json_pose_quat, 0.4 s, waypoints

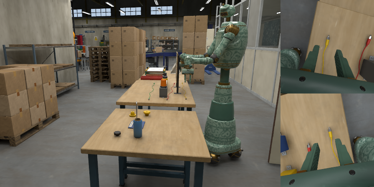R 458 -356 1037, 0 -34 -94, -100 1 0, 35. L 446 425 1037, 0 34 -94, 100 0 0, 35. Base. Camera 609 2496 1406, 14 -96 -23, -99 -14 -1
{"right": {"position": [0.458, -0.356, 1.037], "rotation": [0.121, 0.694, -0.699, 0.121], "gripper": 0.035}, "left": {"position": [0.446, 0.425, 1.037], "rotation": [0.121, -0.695, -0.698, -0.123], "gripper": 0.035}, "base": [0.000, 0.000, 0.000]}

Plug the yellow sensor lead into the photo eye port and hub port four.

{"right": {"position": [0.457, -0.358, 0.941]}, "left": {"position": [0.447, 0.426, 0.942]}}
